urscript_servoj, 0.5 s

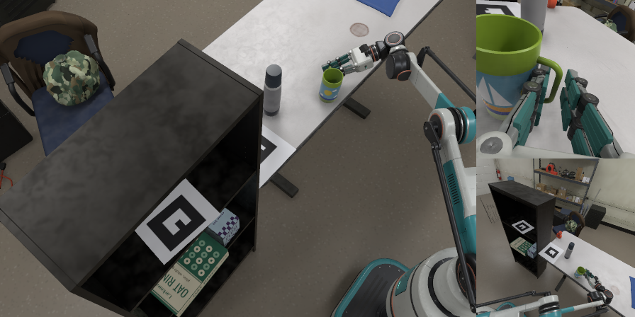R joints 46 81 114 68 96 87, 784 -440 849, 59 72 -37, 77 -64 0, 22. Torso joints 26. Camera 370 562 2138, 31 -34 -89, -77 -64 -2
servoj([0.7994, 1.4112, 1.9835, 1.1943, 1.6724, 1.5252])
rq_move(207)
set_torso([0.026])

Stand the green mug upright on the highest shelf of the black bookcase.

servoj([0.8031, 1.4038, 1.9915, 1.1927, 1.6748, 1.5223])
rq_move(254)
